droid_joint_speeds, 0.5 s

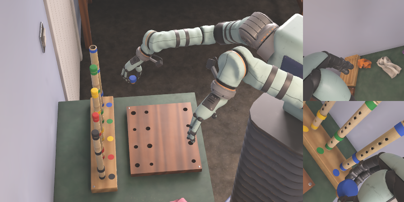R joints -26 39 38 97 66 -70 19, 226 -645 143, 0 -1 -100, 86 -51 0, 23, tips 12 20 104, 21 56 105, 5 57 105. L joints 122 23 -75 62 119 -107 100, 503 -79 597, 0 0 -100, -100 0 0, 81, tips 13 10 103, 18 -89 104, 3 -90 105. Torso joints 409. Base. Camera 1174 382 1668, -46 -45 -77, -69 73 -1

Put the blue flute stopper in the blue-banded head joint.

[-0.06, 0.58, 0.28, 0.09, 0.63, -0.49, 0.32, 0.89, 0.000, 0.000, 0.000, 0.000, 0.000, 0.000, 0.000, 0.000, 0.000, 0.00, 0.00, 0.00, 0.00, 0.00, 0.00, 0.00, 0.00, 0.000, 0.000, 0.000, 0.000, 0.000, 0.000, 0.000, 0.000, 0.000, 0.000, 0.000, 0.000, 0.000]
